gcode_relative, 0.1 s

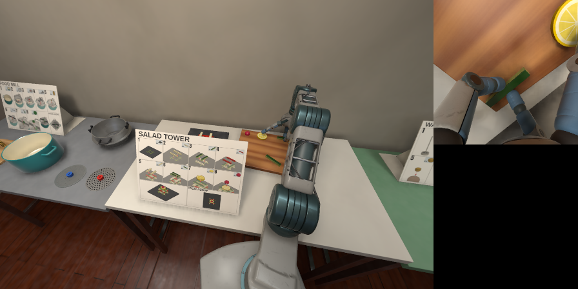R 660 -306 38, 0 0 -100, 94 -35 0, 10, tips 0 -14 158, 124 0 138, 0 15 158, -124 0 138. Base. Camera 20 154 670, 70 -8 -71, -12 -99 0

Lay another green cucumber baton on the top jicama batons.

G91 G1 X0.0 Y0.0 Z0.0 A0.0 B0.0 C0.0 S0.0
M100 (middle) 0.0 -0.5 -1.3
